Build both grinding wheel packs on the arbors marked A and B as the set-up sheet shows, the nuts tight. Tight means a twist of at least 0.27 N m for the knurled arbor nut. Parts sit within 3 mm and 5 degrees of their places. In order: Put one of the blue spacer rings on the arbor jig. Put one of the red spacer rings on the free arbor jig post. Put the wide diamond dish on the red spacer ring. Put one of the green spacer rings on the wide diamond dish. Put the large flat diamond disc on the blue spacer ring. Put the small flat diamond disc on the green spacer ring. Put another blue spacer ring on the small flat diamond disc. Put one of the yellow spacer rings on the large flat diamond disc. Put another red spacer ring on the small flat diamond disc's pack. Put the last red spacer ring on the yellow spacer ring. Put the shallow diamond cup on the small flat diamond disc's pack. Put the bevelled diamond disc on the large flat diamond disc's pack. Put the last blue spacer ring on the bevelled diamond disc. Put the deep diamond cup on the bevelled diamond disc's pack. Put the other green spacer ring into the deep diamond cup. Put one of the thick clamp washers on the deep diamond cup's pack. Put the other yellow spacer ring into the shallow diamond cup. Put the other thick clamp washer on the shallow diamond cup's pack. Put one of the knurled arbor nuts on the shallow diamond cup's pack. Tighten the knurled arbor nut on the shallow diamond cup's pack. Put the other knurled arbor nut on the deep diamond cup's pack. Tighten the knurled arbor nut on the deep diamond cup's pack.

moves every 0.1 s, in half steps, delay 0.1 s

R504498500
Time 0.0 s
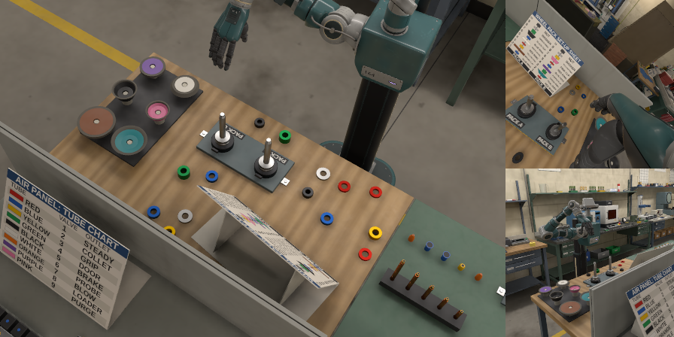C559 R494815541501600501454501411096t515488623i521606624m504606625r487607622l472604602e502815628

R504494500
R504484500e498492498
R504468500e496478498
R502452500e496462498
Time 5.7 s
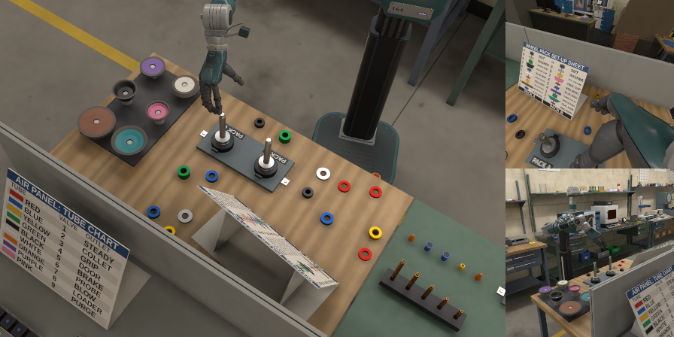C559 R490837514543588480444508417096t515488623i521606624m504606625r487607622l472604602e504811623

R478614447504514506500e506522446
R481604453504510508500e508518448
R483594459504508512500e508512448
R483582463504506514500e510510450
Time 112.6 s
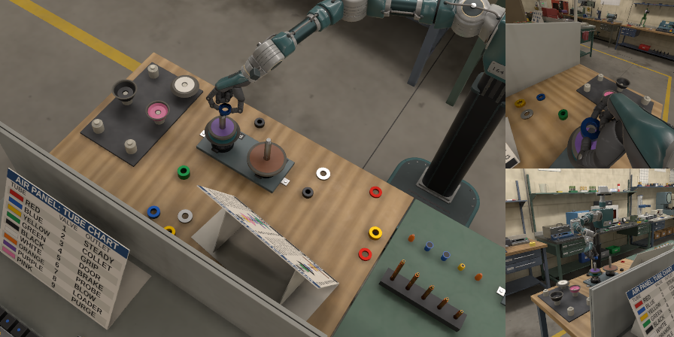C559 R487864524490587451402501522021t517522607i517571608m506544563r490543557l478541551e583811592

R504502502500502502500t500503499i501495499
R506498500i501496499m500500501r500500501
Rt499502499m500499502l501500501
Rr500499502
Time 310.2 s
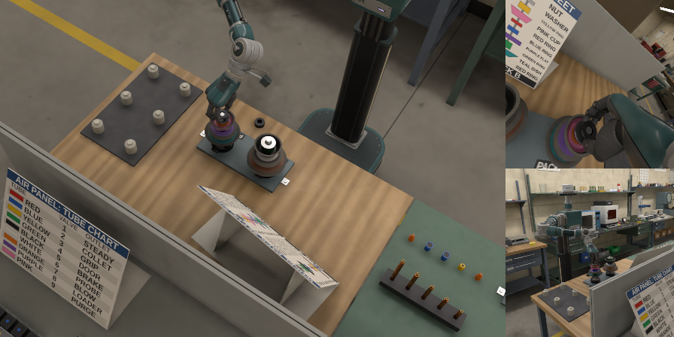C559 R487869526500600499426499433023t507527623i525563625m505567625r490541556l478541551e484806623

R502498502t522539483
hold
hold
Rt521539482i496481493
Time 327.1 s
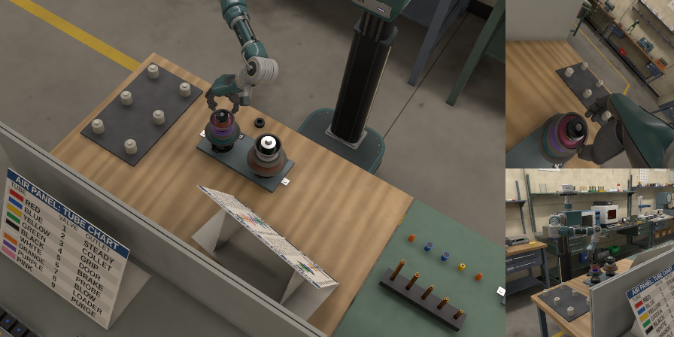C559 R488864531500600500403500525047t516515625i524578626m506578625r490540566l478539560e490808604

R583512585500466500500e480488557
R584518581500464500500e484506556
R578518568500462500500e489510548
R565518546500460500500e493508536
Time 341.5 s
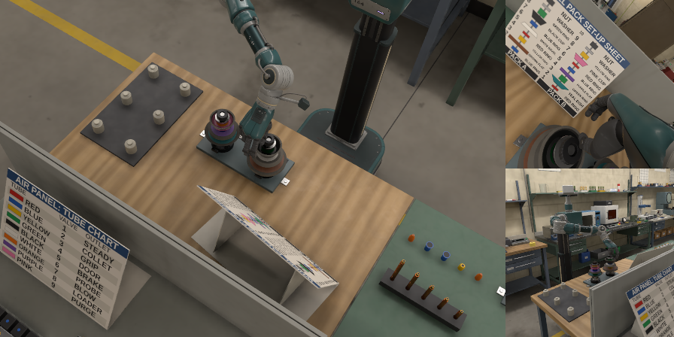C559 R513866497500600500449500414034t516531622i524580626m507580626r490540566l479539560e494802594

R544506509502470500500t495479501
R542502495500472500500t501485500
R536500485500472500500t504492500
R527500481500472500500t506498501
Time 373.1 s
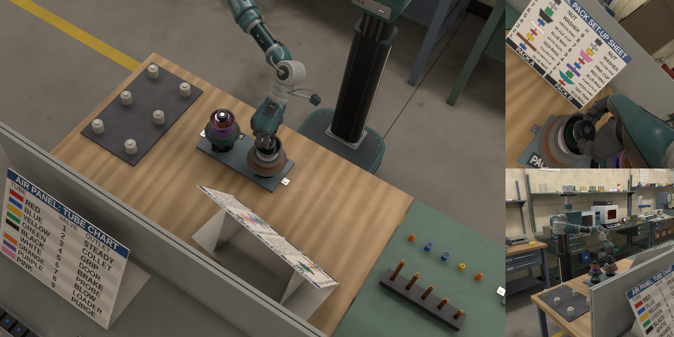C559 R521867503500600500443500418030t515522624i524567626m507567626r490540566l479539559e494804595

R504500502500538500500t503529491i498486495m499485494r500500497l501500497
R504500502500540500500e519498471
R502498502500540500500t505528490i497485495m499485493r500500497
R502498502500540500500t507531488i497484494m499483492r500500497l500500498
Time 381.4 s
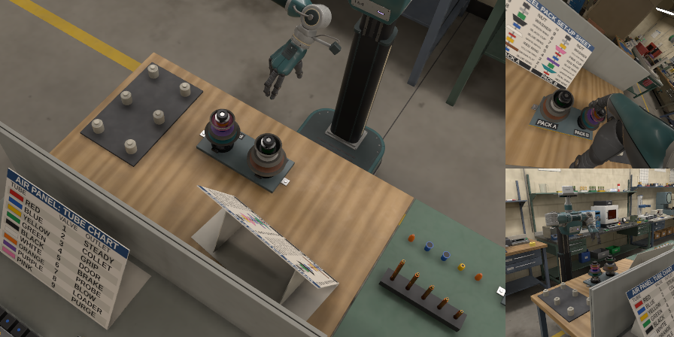C559 R532841534500600500425500434096t515488623i524604625m506606626r490540566l479539559e490788606

hold
hold
hold
hold
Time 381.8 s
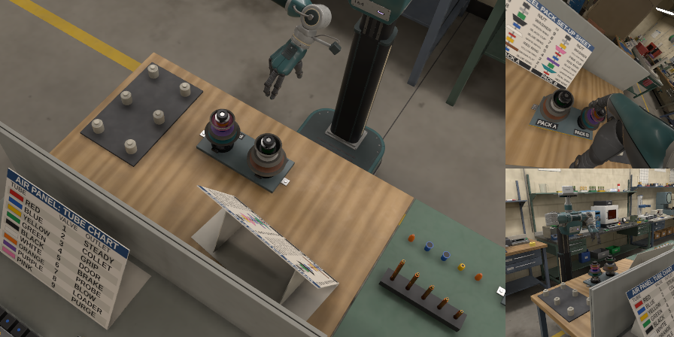C559 R532841534500600500425500434096t515488623i524604625m506606626r490540566l479539559e490788606

done
